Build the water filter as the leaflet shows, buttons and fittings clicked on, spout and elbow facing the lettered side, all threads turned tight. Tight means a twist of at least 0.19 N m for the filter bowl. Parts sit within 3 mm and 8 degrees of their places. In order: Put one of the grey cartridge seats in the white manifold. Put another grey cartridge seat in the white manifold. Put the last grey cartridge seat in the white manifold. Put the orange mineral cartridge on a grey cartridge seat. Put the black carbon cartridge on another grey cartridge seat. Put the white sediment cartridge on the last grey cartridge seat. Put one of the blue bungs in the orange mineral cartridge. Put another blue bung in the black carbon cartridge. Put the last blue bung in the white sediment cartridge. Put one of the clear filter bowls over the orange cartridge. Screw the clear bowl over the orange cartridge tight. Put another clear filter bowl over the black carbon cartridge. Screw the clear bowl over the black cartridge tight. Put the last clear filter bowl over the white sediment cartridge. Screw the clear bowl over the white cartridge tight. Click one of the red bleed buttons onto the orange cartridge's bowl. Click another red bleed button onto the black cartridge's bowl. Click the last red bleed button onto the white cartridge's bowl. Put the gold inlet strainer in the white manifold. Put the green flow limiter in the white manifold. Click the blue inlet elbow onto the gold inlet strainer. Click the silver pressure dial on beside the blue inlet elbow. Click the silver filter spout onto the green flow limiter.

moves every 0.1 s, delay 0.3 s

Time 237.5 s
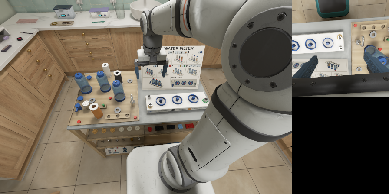C552 R504600361500600500400500490110e530510276

hold
B500500502
B499500507
B498500515
B497500526
B496500536
R499500500 B495500546
B495500555
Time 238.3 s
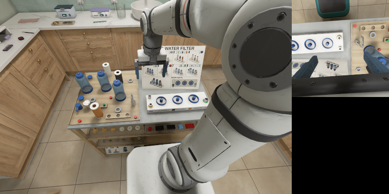C552 R504600361500600500400500490110e530511276

B495501565
R499500500 B494500576
B492500585
B491501592
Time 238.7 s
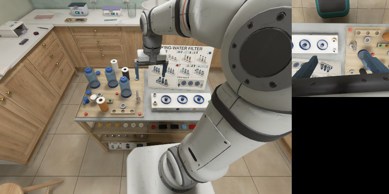C552 R504599361500600500400500490110e530511277

R499500499 B492502600
B491501608
R501500499500499500500 B489501614
B490503616
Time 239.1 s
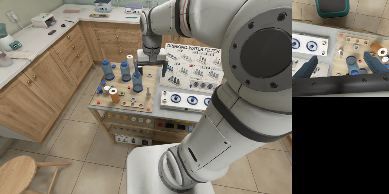C552 R504599361500600500400500490110e531510277

R497501502 B489503621
B487501627
B488504628
B490507628
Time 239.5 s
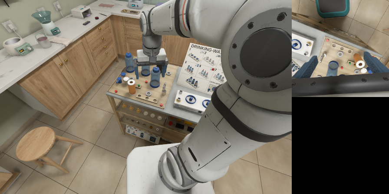C552 R504599361500600500401500489110e530510277

B489504629
B488503631
B491508626
B490506622
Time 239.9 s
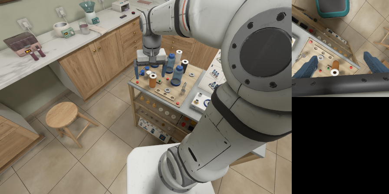C553 R504600360501600500401501489110e532510276

B488501618
B491505615
B491506612
B487501604
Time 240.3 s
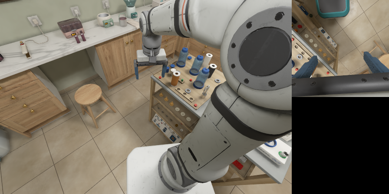C552 R504600360501600500401501489110e531510277

B489504600
B491508592
B490504586
B490503581
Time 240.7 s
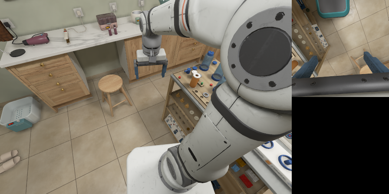C552 R503599361500600501401500489110e529511279

R504498497 B493507571
B492505563
R502500500 B492504556
R505497497 B494506547
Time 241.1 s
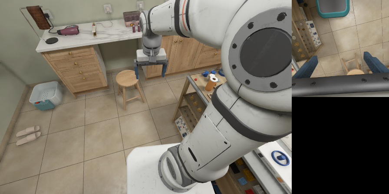C552 R503599361500600501401500489110e530511278

R497501503500501500500 B495507538
B496506529
R504498498
hold
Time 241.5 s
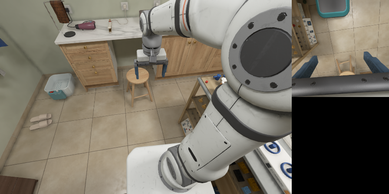C553 R504600360501600500401501489110e531510276

hold
R502500500
hold
hold
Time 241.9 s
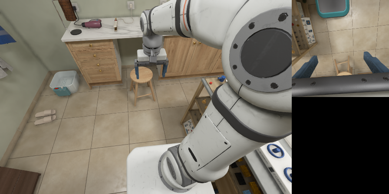C553 R504600360500600500400501490110e531510276

hold
R500500500
hold
hold
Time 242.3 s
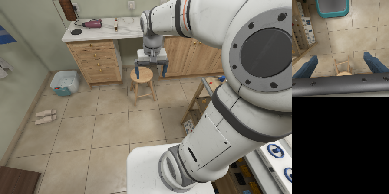C552 R505600361500600500400500490110e530510276

B500500500
B502500500
B507500501
B515500503
B523500504
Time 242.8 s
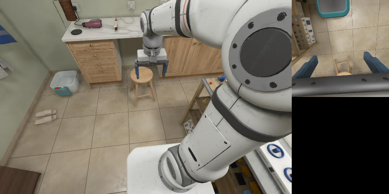C552 R504600361500600500400500490110e530510276

B530499504
B537499504
B542499506
B547499509
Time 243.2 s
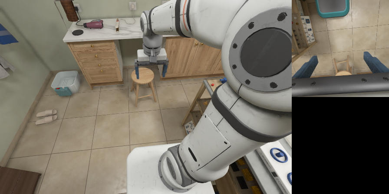C552 R504599361500600501400500490110e530510277

B551499511
B554499513
B556499514
B556500515
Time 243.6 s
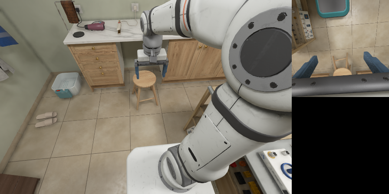C552 R504599361500600501400500490110e530510276

B555500515
B552500515
B549501513
B545501513
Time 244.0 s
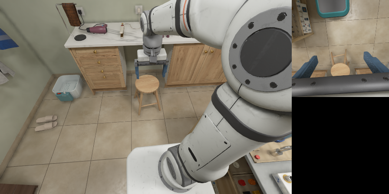C552 R504600361500600500400500490110e530510276

B539501510
B533501507
B526501505
B518502502
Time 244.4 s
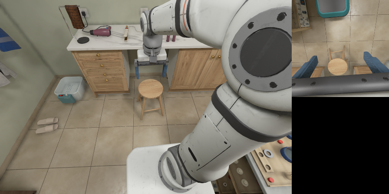C552 R504600361500600500400500490110e530510278

B510502501
B504502498
B501502494
B501502486
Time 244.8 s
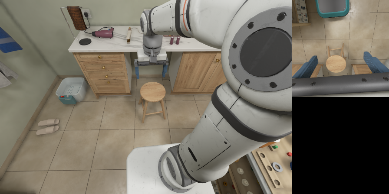C553 R504600360500600500400500490110e530510276

B502502476
B503502465
R501500500 B504502454
R501500500 B505502445
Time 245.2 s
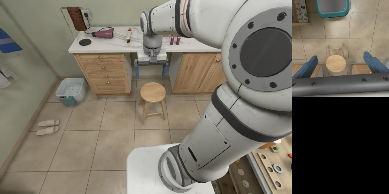C552 R504599361500600500400500490110e530510276

B507501434
B508501425
R501500501 B508501416
B509501407
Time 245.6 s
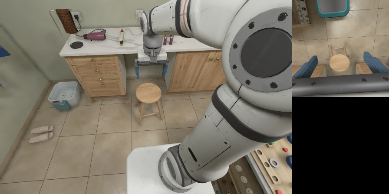C552 R505599361500600501400500490110e530510276

B510499400
B511499393
R500501501500501500500 B510500386
B513497383
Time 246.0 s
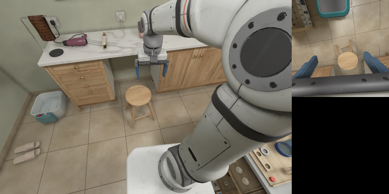C552 R505599361500600501400501490110e531510277

R503501502 B514496380
B512498377
B514496376
B516491379
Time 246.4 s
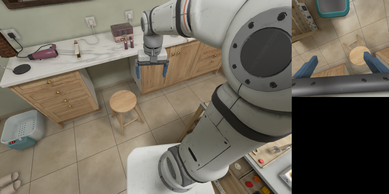C552 R505599361501600501400501491110e531510277

B512496383
B510496384
B515488401
B513489402
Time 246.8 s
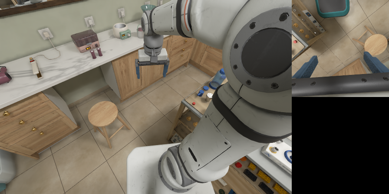C553 R505600360500600500400500491110e529511274

B510493401
B514487411
B514485419
R502501503 B510490423
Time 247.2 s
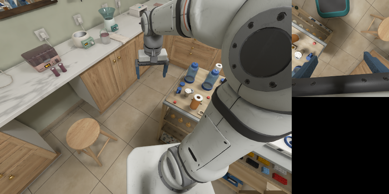C553 R504601360500600500400500491110e528511274

B511486425
B511483434
B506486435
B506484435
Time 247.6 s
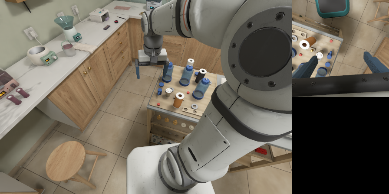C553 R505600361500600500400500491110e529511276

B506480447
B503481449
B502481452
R498499498500499500500 B502478464
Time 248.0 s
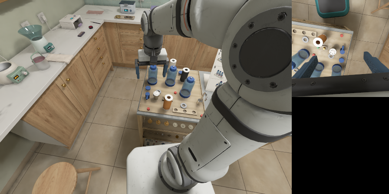C552 R505599361501600501400501491110e532510277

B500479472
B498479476
B498478483
hold
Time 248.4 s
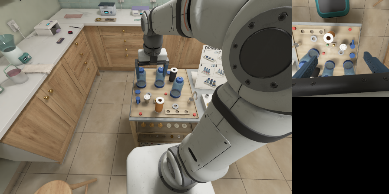C552 R505599361500600501400501491110e531510277

hold
hold
R500500499
R500500500
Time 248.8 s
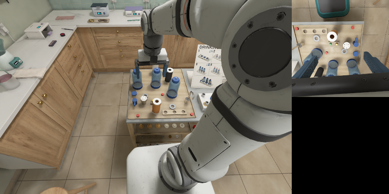C552 R505600361500600500400500490110e530511276

hold
hold
hold
R507500508500503500460 B500500500
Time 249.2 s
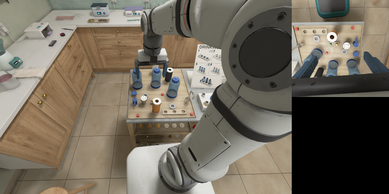C552 R505600361500600500400500490110e530510276

R515500518500506500460
R525500532500510500460
R531500540500512500460
R535500544500514500462
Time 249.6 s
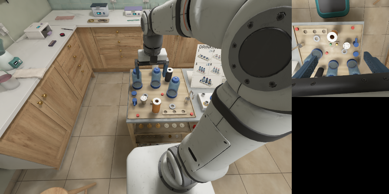C552 R505599362500600500400500491110e530510277

R536500547500514500500
R537500547500514500500
R537501546501515499500
R537505546501516499500
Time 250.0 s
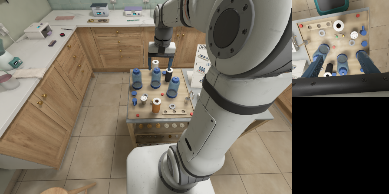C552 R515599374500600500400500505082e529512289

R536510545501516499500
R535518544500514500500
R533526542500513500500
R530534538500511500500
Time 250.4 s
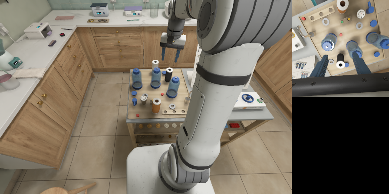C552 R532600395500600500404500528058e532516305

R527540534501509499500
R524545530501508499500
R522548528501508499500
R520550527501509500500
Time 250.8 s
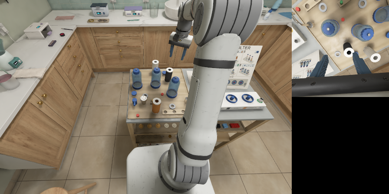C552 R546610411499600499411500545058e537524323

R519550525501509500500
R518551522500508500500
R515553519500507499500
R511554514
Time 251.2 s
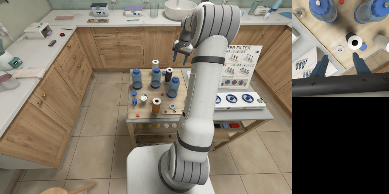C552 R555629423500600500417500555058e541535338

R507552509501502500500
R503541505
R501529502
R499514500
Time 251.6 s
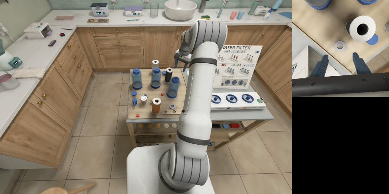C552 R561650430500600499422501563058e546549350

R500505499
hold
hold
R499507497
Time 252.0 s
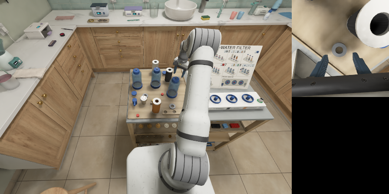C552 R562663432500600500423500563058e547555354

R498515494
R498519495
R499517498
R499510499
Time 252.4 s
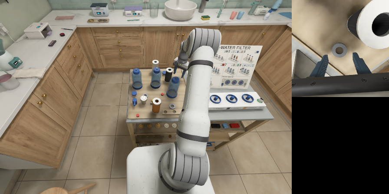C552 R562663432500600500423500563058e547555354

hold
R500500500
R500500500500500499475
hold
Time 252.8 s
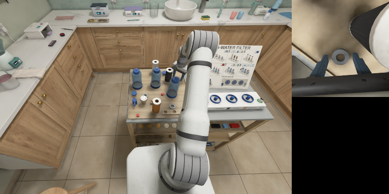C552 R562671430500600500423500563058e547558356

hold
hold
hold
hold
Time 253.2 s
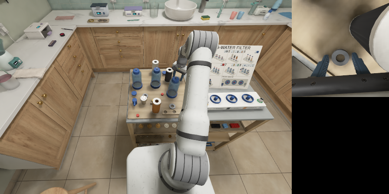C552 R561671430501600500423501563050e547558356

R501499500500500500492
hold
R500500500
hold
hold
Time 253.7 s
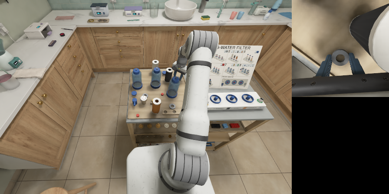C552 R562671430501600500423501563040e547558356

hold
R500489500
R501476499
R503460498501500501500
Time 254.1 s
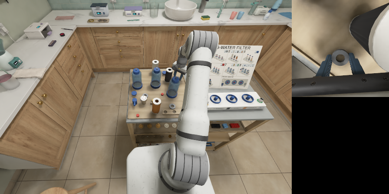C552 R562671430501600500423501563040e547558356

R507452496
R511445495
R515444492
R522447489
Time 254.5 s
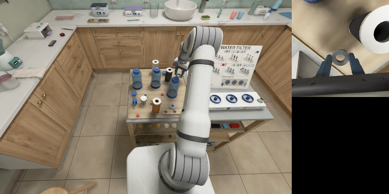C552 R562660430500600501423500563040e547553353

R529453485
R538466480
R546478476
R552491474
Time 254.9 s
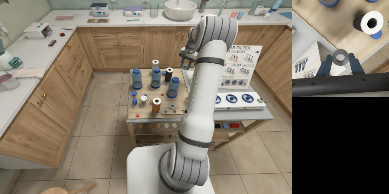C552 R570638426500600501423499563040e548543344

R553499474
R553505474
R552507474
R552510474
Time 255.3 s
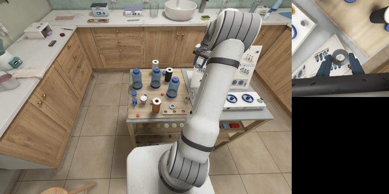C552 R585630418499600501423499563040e555537337

R552513474
R552515474
R551516474
R551516475
